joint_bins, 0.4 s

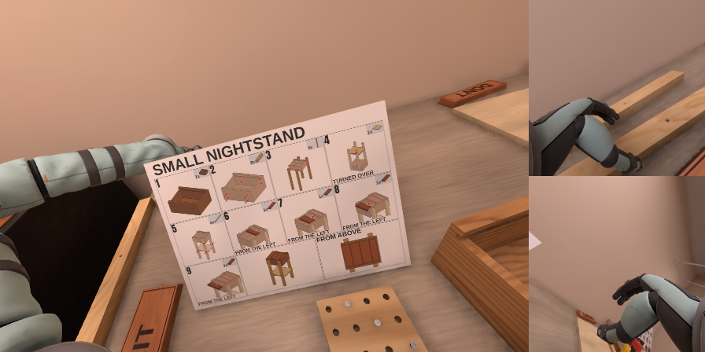R joints 77 42 -10 130 58 -108 73, 610 -122 1009, 68 18 -71, 68 17 71, 44, tips 12 11 104, 17 67 105, 3 68 105. L joints 62 115 -58 102 97 -30 72, 588 504 789, 24 -35 -91, -82 -58 0, 64, tips 13 -1 105, 18 -77 105, 4 -78 105. Torso joints 62. Base. Head 35 20. Camera 286 55 1149, 57 54 -63, 52 -82 -23

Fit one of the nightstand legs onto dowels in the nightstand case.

128 128 128 128 128 128 128 140 128 128 128 128 128 128 128 128 128 125 122 128 127 114 130 138 204 128 128 128 128 128 128 128 128 128 128 128 128 128 128 128
